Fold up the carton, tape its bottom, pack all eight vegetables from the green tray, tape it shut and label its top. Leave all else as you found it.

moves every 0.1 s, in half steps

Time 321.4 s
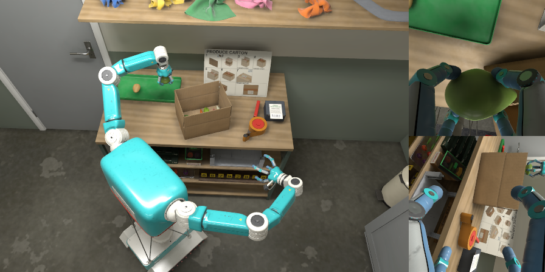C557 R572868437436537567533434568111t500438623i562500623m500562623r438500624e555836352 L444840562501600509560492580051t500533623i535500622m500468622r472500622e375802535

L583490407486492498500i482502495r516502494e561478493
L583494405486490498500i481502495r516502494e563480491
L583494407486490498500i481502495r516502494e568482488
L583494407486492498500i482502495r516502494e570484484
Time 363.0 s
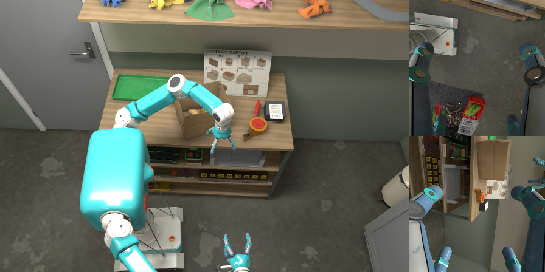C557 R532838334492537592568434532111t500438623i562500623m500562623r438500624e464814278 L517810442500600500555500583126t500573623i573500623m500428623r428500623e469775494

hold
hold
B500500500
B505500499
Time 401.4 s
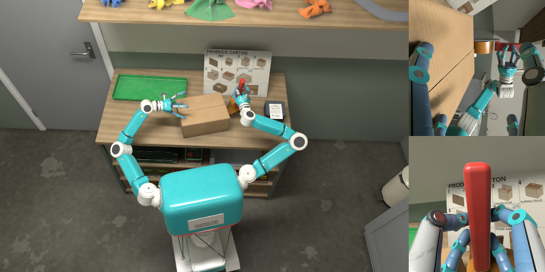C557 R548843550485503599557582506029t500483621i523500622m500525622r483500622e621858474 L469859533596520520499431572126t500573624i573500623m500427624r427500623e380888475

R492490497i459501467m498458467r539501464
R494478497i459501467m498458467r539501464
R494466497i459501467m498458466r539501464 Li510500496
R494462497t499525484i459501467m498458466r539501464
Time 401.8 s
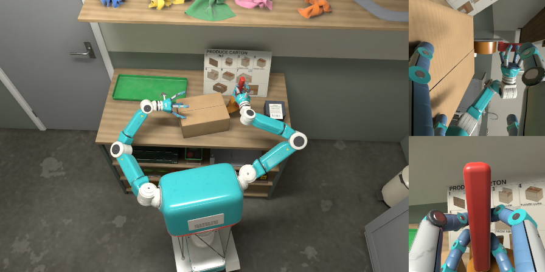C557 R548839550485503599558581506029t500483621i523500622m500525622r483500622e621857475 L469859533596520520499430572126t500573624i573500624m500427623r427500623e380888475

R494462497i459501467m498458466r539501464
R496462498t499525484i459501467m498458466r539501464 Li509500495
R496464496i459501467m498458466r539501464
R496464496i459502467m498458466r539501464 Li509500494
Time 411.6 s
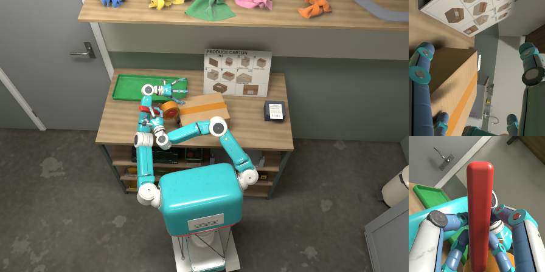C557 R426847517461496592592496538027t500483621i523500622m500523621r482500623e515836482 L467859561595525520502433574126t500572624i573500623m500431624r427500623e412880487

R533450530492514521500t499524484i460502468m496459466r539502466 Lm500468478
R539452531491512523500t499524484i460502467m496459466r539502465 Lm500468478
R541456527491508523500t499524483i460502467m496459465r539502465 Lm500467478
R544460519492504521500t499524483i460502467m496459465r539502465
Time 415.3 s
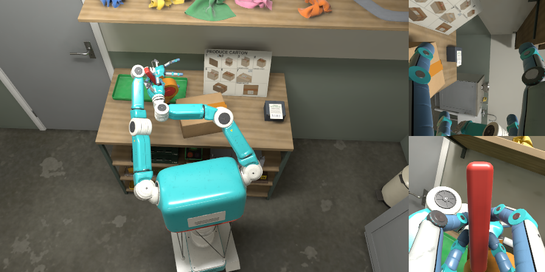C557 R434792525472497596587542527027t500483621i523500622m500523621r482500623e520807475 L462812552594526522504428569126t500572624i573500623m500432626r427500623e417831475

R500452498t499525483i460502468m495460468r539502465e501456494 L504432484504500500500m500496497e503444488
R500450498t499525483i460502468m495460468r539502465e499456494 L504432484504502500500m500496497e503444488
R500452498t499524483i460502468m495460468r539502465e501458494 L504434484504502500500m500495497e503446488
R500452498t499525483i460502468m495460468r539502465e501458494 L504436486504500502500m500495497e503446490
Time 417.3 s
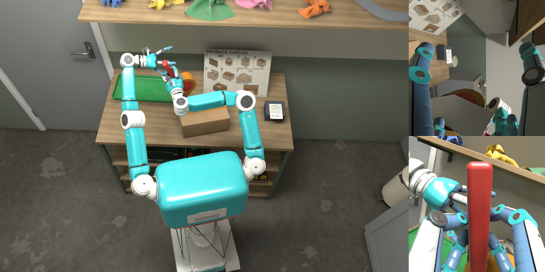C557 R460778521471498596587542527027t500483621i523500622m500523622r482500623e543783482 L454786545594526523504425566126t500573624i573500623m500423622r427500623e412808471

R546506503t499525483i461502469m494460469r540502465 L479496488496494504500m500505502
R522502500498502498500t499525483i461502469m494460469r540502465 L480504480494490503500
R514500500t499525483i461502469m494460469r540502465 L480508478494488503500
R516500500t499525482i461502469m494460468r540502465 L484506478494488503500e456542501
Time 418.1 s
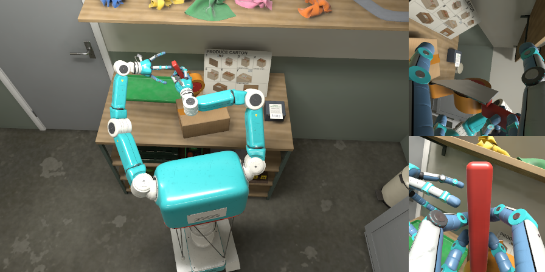C557 R469781523472500596587542525027t500483621i523500622m500523622r482500623e554784484 L447790538587534535497433574126t500573624i573500623m500427623r427500623e393823470

R520502502498500498500t498525482i461502469m494460468r540501465 L486504478494490503500
R533516510488502497500t498525482i461502469m494460468r540501465 L472514463487478509500
R552540520473504493500t498525482i461502469m494460469r540501465 L449530436474460513500
R567560528459504487500t498525482i461501469m494460469r540501465e559516515 L433540416466450516500
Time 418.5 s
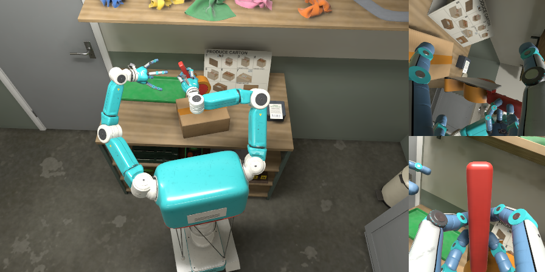C557 R478789526474515595589542518027t500483621i523500622m500523622r482500623e560786487 L438796529575546547484443580126t500573624i573500623m500427623r427500623e381827464

R573572534449506486500t498525483i461501470m494460469r540501465e561522515 L430542412464446518500
R574578541443506486500t498525483i461501470m494460469r540501465e552528518 L431542412462444520500
R572580542442506483500t498525482i461501469m494460468r539501465e546532519 L431546412462444520500
R570578540442506483500t498525483i461501470m494460469r539501465e540534519 L430544412462444520500
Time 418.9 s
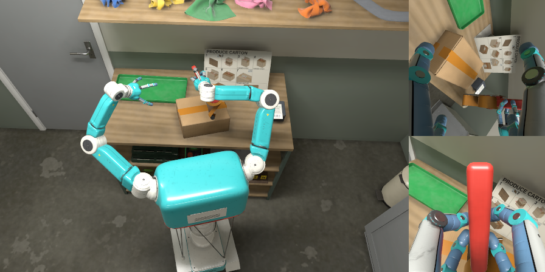C557 R494808535481555582593536497027t500483621i523500622m500523622r482500623e573792490 L422807511544569557456461581126t500573624i573500623m500427623r427500623e365824448

R570580540442508483500t498525483i461501470m494460469r539501465e532536520 L430544412462444520500
R570580542442508483500t498525483i461501470m494460469r539501465e524536521 L431542414462446520500e473468433
R572580542442508483500t498525483i461501470m494460468r539501465e518538520 L431544416462444520500e475456421
R572582542442506483500t498525483i461501470m494460468r539501465e509540523 L429544415464444518500e481454417
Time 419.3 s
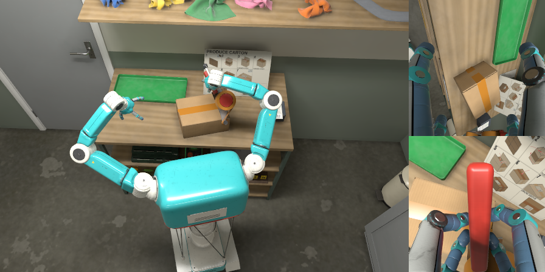C557 R510827543493586551596521479027t500483621i523500622m500524622r482500623e578800495 L406818492510588547429473565126t500573624i573500623m500427623r427500623e358817432

R570580542442506483500t498525483i461501470m494460468r539501465e499542526 L429544415464444518500e489458418
R569582544442508483500t498525483i462501470m494460468r539501465e487544527 L445534435470458515500e494474447
R569584544442508483500t498525483i462501470m494460468r539501465e473546529 L473514469485480506500
R552564534453506487500t498525483i462501470m494460468r539501465e471538521
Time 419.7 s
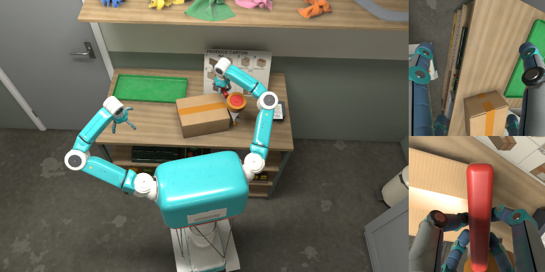C557 R523844551503599515595502470027t500483621i523500622m500524622r482500623e577810501 L396824481493594532417477550126t500573624i573500623m500427623r427500623e356811420

R525528513477502493500t498525483i462501470m494460468r539501465e481518512 L500498498
R506500497t498525483i462501470m494460468r539501465e494502503
R501492494t498524483i462501471m494460468r539501465
R500494498498500498500t498524483i462501471m493460468r539501465
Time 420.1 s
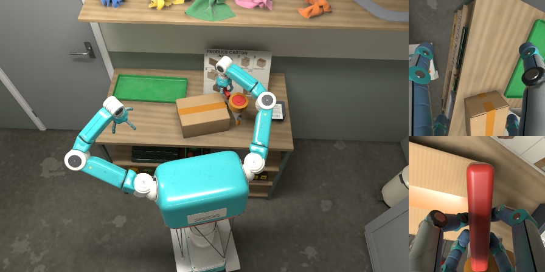C557 R527848552505600506595497469027t500483621i523500622m500524622r482500623e575812502 L396824481493594532417477550126t500573624i573500623m500427623r427500623e356811420

Rt498524483i462502471m493460468r539501465
Rt498524484i462502471m493460468r539501465
Rt498524484i462502471m493460468r539501465
R500494496496500498500t498524484i462502471m493460468r539501465
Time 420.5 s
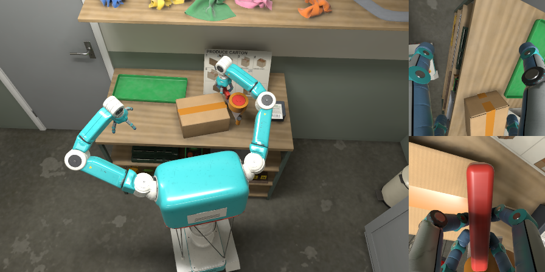C557 R527848552505600505595497469027t500483621i523500622m500524622r482500623e575812502 L396824481493594532417477550126t500573624i573500623m500427623r427500623e356811420

Rt498524484i462502471m493460468r539501465
Rt498524484i462502471m493460468r539501465 L500496496
Rt498524484i462502471m493460468r539501465
Rt498524484i462502471m493460468r539501465 L500496496
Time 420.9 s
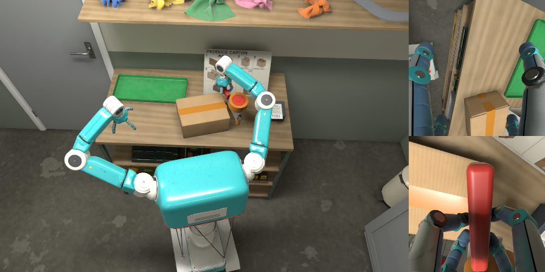C557 R527848553505600504595496470027t500483621i523500622m500524622r482500623e574812502 L396824481493594532417477550126t500573624i573500623m500427623r427500623e356811420

Rt498524484i462502471m493460468r539501465
R502494496t498524484i462502471m493460468r539501465 B500500501
Rt498524484i462502471m493460468r539501465 L500498498 B500500505
Rt498524484i462502471m493460468r539501465 B499500513
Rt498524484i462502471m493460468r539501465 B498500523
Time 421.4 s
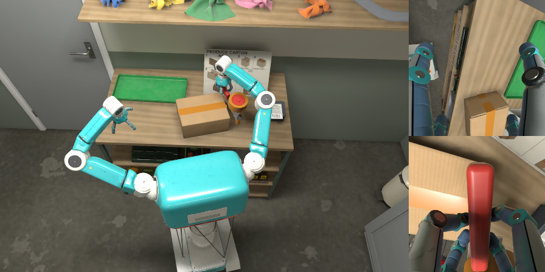C557 R525849553505600504596496471027t500483621i523500622m500524622r482500623e574812503 L395824480492595532416477549126t500573624i573500623m500427623r427500623e356811418

R499494494t498524484i462502471m493460468r539501465 B498501532
R498494496t498524484i462502472m493460468r539501465 L499496494 B498502540
R498496500t498524484i462502472m493460468r539501465 B497503547
R498496500t498524484i462502472m493460468r539501465 B496504554
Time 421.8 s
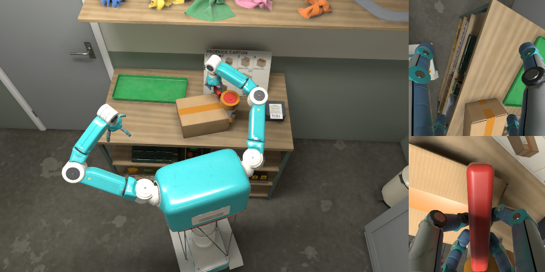C557 R510848555505600505598496481027t500483621i523500622m500524622r482500623e564812510 L389824468489594531411477540126t500573624i573500623m500427623r427500623e357811402

Rt498524484i462502472m493460468r539501465 B496506562
Rt498524484i462502472m493460468r539501465 B496508568
R498496498t498524484i462502471m493460467r539501464 L498498498 B496510574
Rt498524484i462502471m493460467r539501464 B497512581
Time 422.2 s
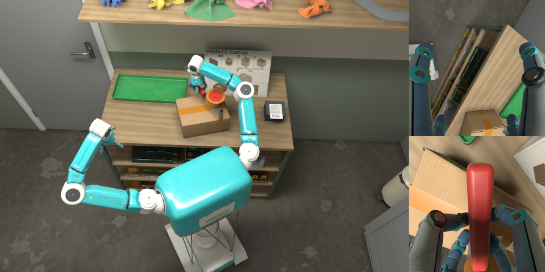C557 R486848553504600506600496499027t500483621i523500622m500524622r482500623e546812520 L381824447484594528406477523126t500573624i573500623m500427623r427500623e362811376

Rt498524484i462502471m493460467r539501464 B497514586
R498494498t498524484i462502471m493460467r539501464 B497517586
Rt498524485i462502472m493460468r539501465 B498519588
Rt498524485i462502472m493460468r539501465 B498522587
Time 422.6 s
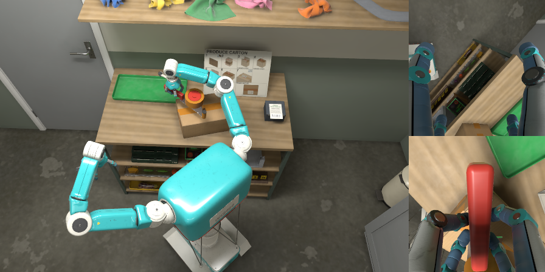C557 R452848546502600507597496523027t500483621i523500622m500524622r482500623e519812528 L377824417477594524403477499126t500573624i573500623m500427623r427500623e375811344

Rt498524484i462502472m493460467r539501465 B497525583
R502496498t498524484i462502472m493460467r539501465 B496528579
Rt498524484i463502472m493460467r539501464 B497531575
Rt498524484i463502472m493460467r539501464 L500498498 B497534573
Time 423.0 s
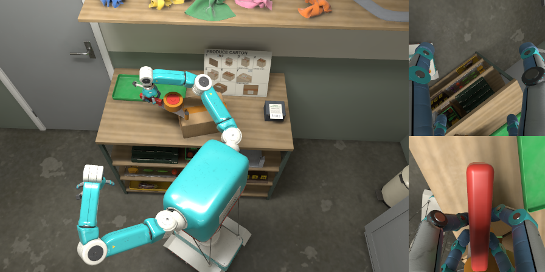C557 R421848532500600507589496546027t500483621i523500622m500524622r482500623e490812530 L380824389472594517406477476126t500573624i573500623m500427623r427500623e395811317

Rt498524484i463502472m493460467r539501464 B497536564
Rt498524484i463502472m493460467r539501464 B496539555
Rt498524484i463502472m493460467r539501464 L504496502 B496541551
Rt498524484i463502472m493460467r539501464 B496543548
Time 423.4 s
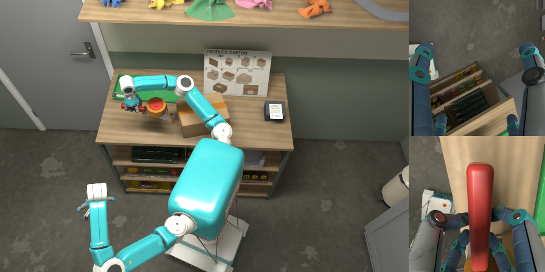C557 R400848517499600507579496561027t500483621i523500622m500524622r482500623e468812528 L385824368469594512412477459126t500573624i573500623m500427623r427500623e414811301

Rt498524484i463502472m493460467r539501464 B497545541
R502494500t498524484i463502472m493460467r539501464 L500498500 B497547528
R504496502t498524484i463502472m493460467r539501464 B497549514
Rt498524484i463502472m493460467r539501464 B496550509
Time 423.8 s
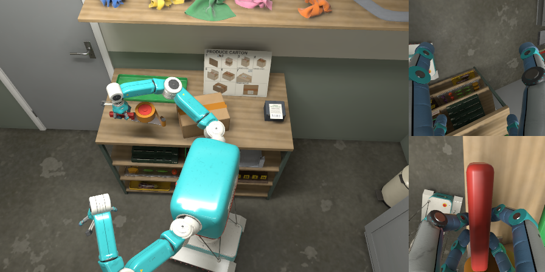C557 R388848507499600507572496569027t500483621i523500622m500524622r482500623e455812525 L388825358469595509416477450126t500573624i573500623m500427623r427500623e424812294

R506494499t498524484i463502472m493460467r539502464
Rt498524484i463502472m493460467r539502464 L504496498
Rt498524485i463502473m493460467r539502465
Rt498524485i463502473m493460467r539502465
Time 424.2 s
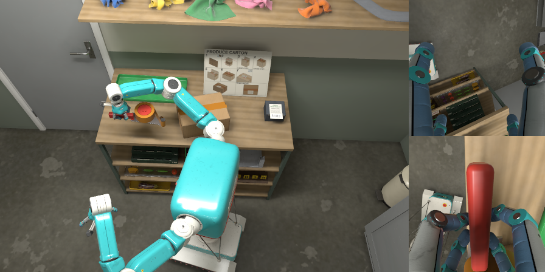C557 R388848506499600507572496570027t500483621i523500622m500524622r482500623e454812525 L389824357468594509417477450126t500573624i573500623m500427623r427500623e425811293

Rt498524485i463502473m493460467r539502465
Rt498524485i463502473m493460467r539502465
Rt498524485i463502473m493460467r539502465
R504494500t498524484i463502473m493460467r539502464
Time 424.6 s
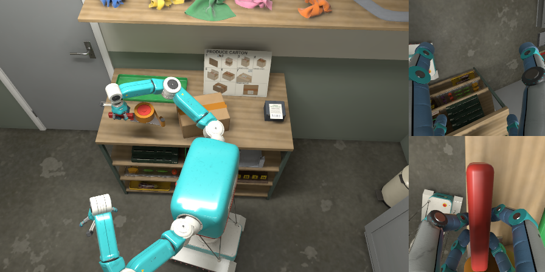C557 R387848506498600507571496570027t500483621i523500622m500524622r482500623e454812525 L389824357468594509417477450126t500573624i573500623m500427623r427500623e425811293

Rt498524484i463502473m493460467r539502464
Rt498524484i463502473m493460467r539502464
R502500502t498524485i463502473m493460467r539502465 B500500500
R499532524500502496500t498524485i463502473m493460467r539502464
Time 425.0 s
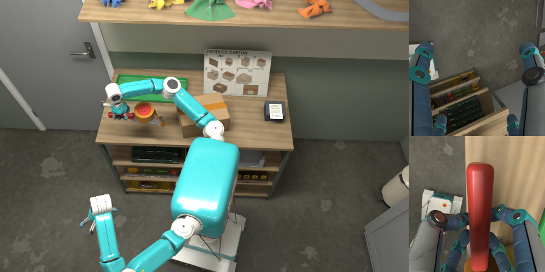C557 R388849507498600507572496569027t500483621i523500622m500524622r482500623e454812526 L388824357468594509417477450126t500573624i573500623m500427623r427500623e424811294

R496570554503502494500t498524485i463502473m493460467r539502464
R491594561503502492500t498524484i463502473m492460467r539502464 L507496495
R497588560503502492500t498524484i463502473m492460466r539502464
R497594566503504492500t498524484i463502473m492460466r539502464 L504496498
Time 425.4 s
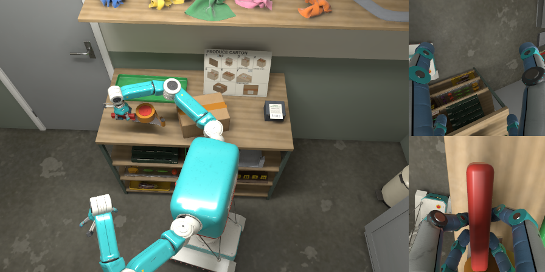C557 R386867518502600508572493569027t500483621i523500622m500524622r482500623e454821530 L389824356468594509417477450126t500573624i573500623m500427623r427500623e425811293

R496596572503504492500t498524484i463502473m492460466r539502464
R496594570501504492500t498523484i463502473m492460466r539502464 L498498502
R499588564503502494500t498523484i463502473m492460466r539502464
R501574540503502494500t498523485i463502474m492460467r539502465
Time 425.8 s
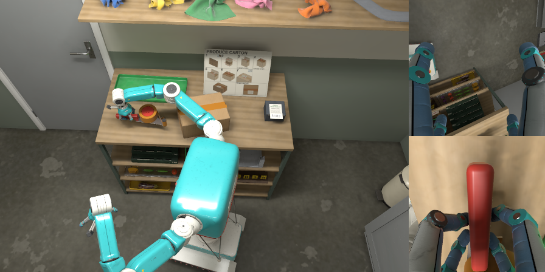C557 R385889533506599509573490567027t500483621i523500622m500524622r482500623e454832533 L389824357468594508417477449126t500573624i573500623m500427623r427500623e425811293

R502556514t498523485i463502473m492460466r539502464 L502498500
R502540500t498523485i463502473m492459466r539502464
R502530498t498523485i463502473m492459466r539502464 L502498498
R502522498t498523485i464502473m492459466r539502464
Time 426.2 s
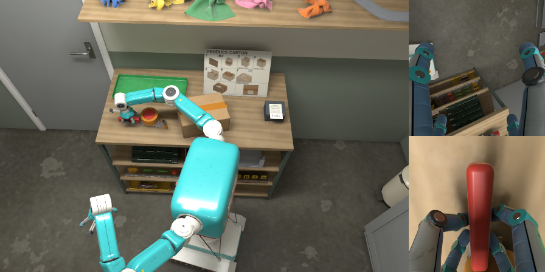C557 R385900535507599509574489567027t500483621i523500622m500524622r482500623e453838533 L389824357468594508417477449126t500573624i573500623m500427623r427500623e425811293

R502516498t498523485i464502473m492459466r539502464
R502506498t498523485i464502474m492459466r539502464
R504498498t498523485i464502474m492459466r539502464
Rt498523485i464502474m492459466r540502464
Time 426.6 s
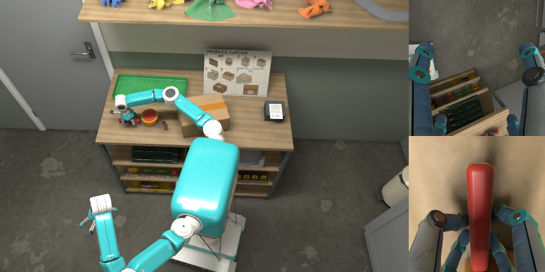C557 R385903535507599509574489567027t500483621i523500622m500524622r482500623e453840533 L389824357468594508417477449126t500573624i573500623m500427623r427500623e425811293

Rt498523485i464502474m492459466r540502464
Rt498523485i464502474m492459466r540502464
R502494500500500500500t498523485i464502474m492459466r540502464
R502496500t498523485i464502474m492459466r540502464
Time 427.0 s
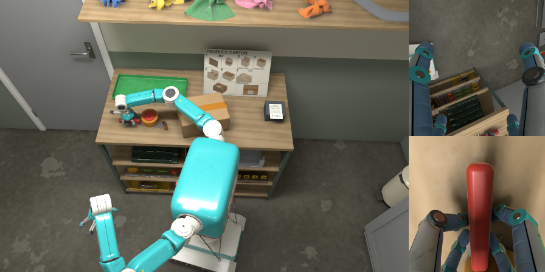C557 R385903535507599509574489567027t500483621i523500622m500524622r482500623e453840533 L389824357468594508417477449126t500573624i573500623m500427623r427500623e425811293

R502502498t498523485i464502474m492459466r540502464
R502504498t498523485i464502474m492459466r540502464
Rt498523485i464502474m492459466r540502464
Rt498523485i464502474m492459466r540502464
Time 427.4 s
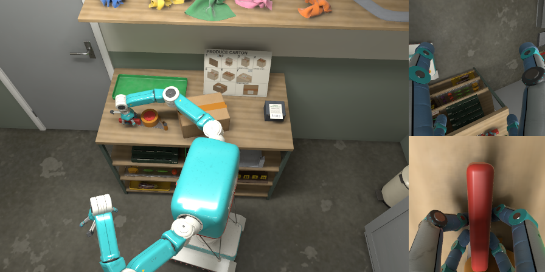C557 R385903535506599508574490567027t500483621i523500622m500524622r482500623e453840533 L389824357468594509417477449126t500573624i573500623m500427623r427500623e425811293

Rt498523485i464502474m492459466r540502464
Rt498523485i464502474m492459466r540502464
R502506498502500500500t499513493i477501488m495472484r526501483
Rt500501499i497500499m499497499r503500499
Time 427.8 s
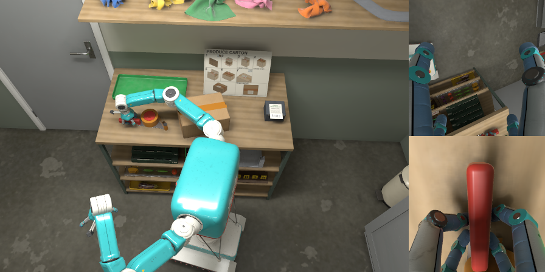C557 R385903535506599509574490567027t500483621i523500622m500524622r482500623e453840533 L389824357468594509417477449126t500573624i573500623m500427623r427500623e425811293

Rt500499500i501500500m500501500r499500500
R502506500500500500500t500498500i502500500m500502500r497500500
Rt500497500i503500500m500503500r496500500
Rt500491501i506500500m500506500r489500500
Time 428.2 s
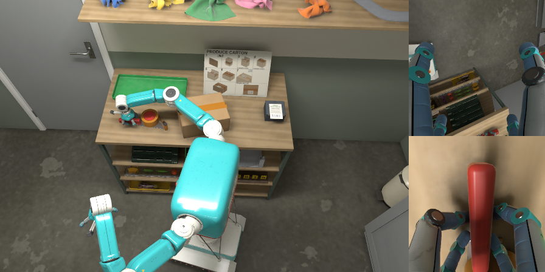C557 R385903535506599509574490567034t500480621i527500622m500527622r480500623e453840533 L389824357468594509417477449126t500573624i573500623m500427623r427500623e425811293

Rt500480501i516500500m500516500r478500500
Rt500481501r482500500
Rt500489501i508500501m500508500r489500500
Ri501500501m500501500r497500500
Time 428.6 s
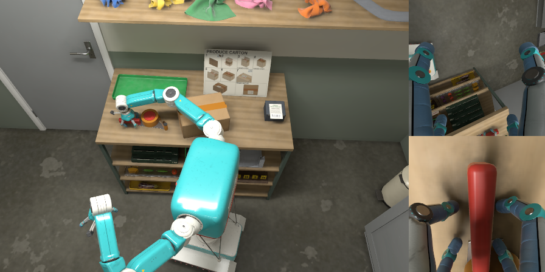C557 R385904535506599509574490567066t500461622i540500623m500541623r461500623e453840533 L389824357468594509417477449126t500573624i573500623m500427623r427500623e425811293

hold
hold
Ri499500500
hold
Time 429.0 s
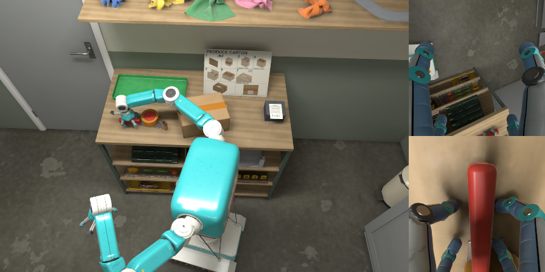C557 R385904535506599509574490567065t500461623i539500623m500540623r461500623e453840533 L389824357468594509417477449126t500573624i573500623m500427623r427500623e425811293

hold
hold
hold
R500498500
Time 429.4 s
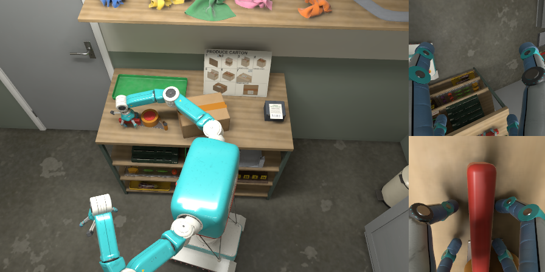C557 R385904535506599509574490567065t500461623i539500623m500539623r461500623e453840533 L389824357468594509417477450126t500573624i573500623m500427623r427500623e425811293

hold
R500498498
hold
hold
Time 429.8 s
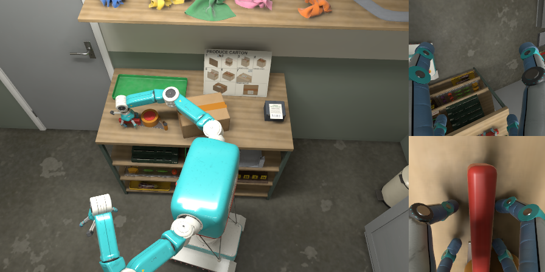C557 R385904535506599509574490567065t500461623i539500623m500539623r461500623e453840533 L389824357468594509417477450126t500573624i573500623m500427623r427500623e425811293

R500460496
R499424494500500504500
R503412494500500518500
R510420499500498532500
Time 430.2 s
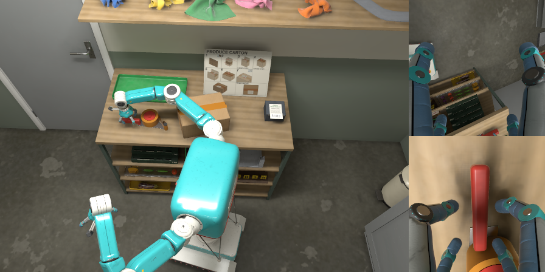C557 R384892534500600509574494567065t500461623i539500623m500539623r461500623e456834535 L389824357468594509417477450126t500573624i573500623m500427623r427500623e425811293

R515428506501498548500
R519434506501498561500
R524438505501498566500
R522438504498498568500e617482549
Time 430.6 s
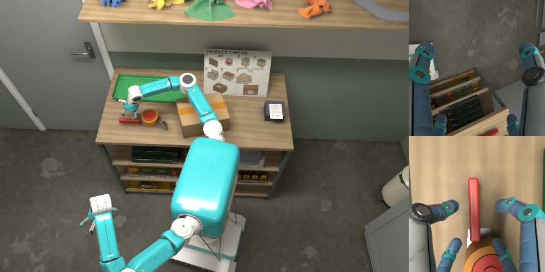C557 R387878535459591510570524568065t500461623i539500623m500539623r461500623e478828549 L389824357468594509417477450126t500573624i573500623m500427623r427500623e425811293

R522440504498498568500
R522442504500496568500
R521442506500496568500
R519442506501498566500
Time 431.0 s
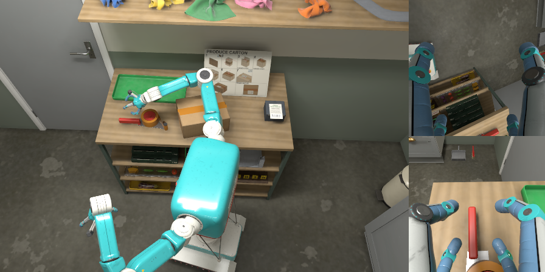C557 R390865537420559510548554569065t500461623i539500623m500539623r461500623e500827556 L389824357468594509417477450126t500573624i573500623m500427623r427500623e425811293

R518448504499498558500e561518509
R514456504500496550500e545528507
R512462503499498544500e535538508
R510468499500498532500e525554509
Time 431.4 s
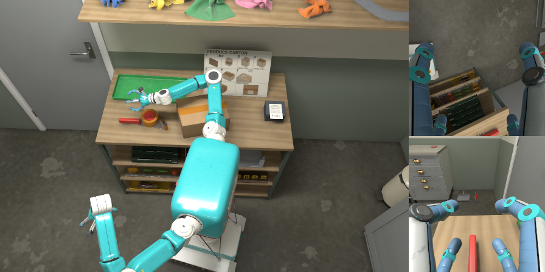C557 R393854537403524508522568570065t500461623i539500623m500539623r461500623e511832557 L389824357468594509417477450126t500573624i573500623m500427623r427500623e425812293

R513472506500500522500e519564506
R515476510500500516500e521570506
R515476510500500516500e518566502 Le504494496
R515474510500502516500e512562499
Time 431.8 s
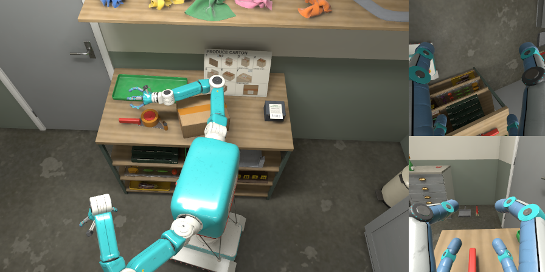C557 R395849538401510507512570571065t500461623i539500623m500539623r461500623e516845558 L389824357468594509417477450126t500573624i573500623m500427623r427500623e425811293

R515478508500502516500e510564497
R534478516500500514500e535546494
R563484527499500510500e568532490
R568486526e572520490
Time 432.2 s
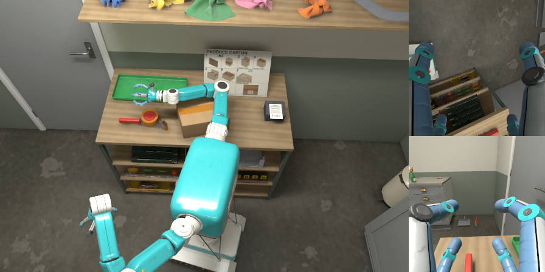C557 R403845541400501507506571570065t500461623i539500623m500539623r461500623e524855557 L389824357468594509417477450126t500573624i573500623m500427623r427500623e426811293

R539492514
hold
hold
hold
